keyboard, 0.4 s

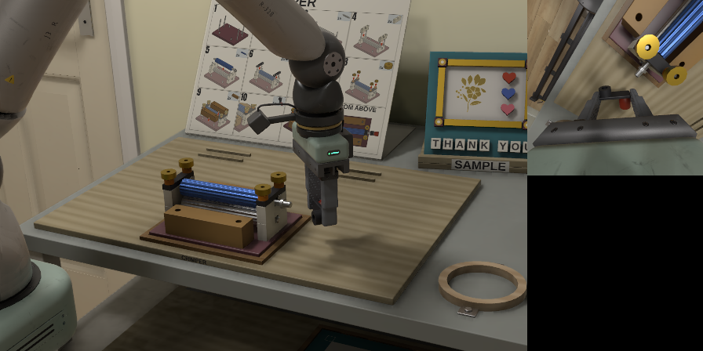R 58 534 1162, 1 100 0, -28 0 96, 53. Camera 611, -2 38 92, 100 5 0

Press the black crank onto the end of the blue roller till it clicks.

> a7 r5 w23 e35 x9
